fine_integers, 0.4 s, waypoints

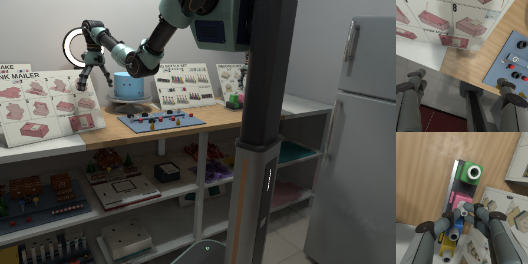R 353 -754 142, 9 3 -99, 100 -2 9, 4, tips 0 -11 145, 12 11 147, -12 11 146. L 589 195 220, 0 0 -100, 0 -100 0, 126, tips 0 75 145, 12 -74 147, -12 -74 147. Base. Camera -512 970 466, 54 -77 -32, -81 -59 6
35280,-75430,14243,22118,21658,1409,426,0,-1059,14496,1152,1075,14684,-1152,1079,14609,58929,19525,22003,-31407,-13,16,12610,0,7514,14545,1152,-7407,14654,-1151,-7407,14654,0,0,0

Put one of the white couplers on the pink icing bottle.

35307,-75387,13638,22123,21652,1396,0,0,-298,14194,1151,473,14395,-1151,483,14395,58911,19565,21940,-31415,-9,9,12610,0,7516,14543,1152,-7410,14652,-1152,-7410,14652,8,-24,-13
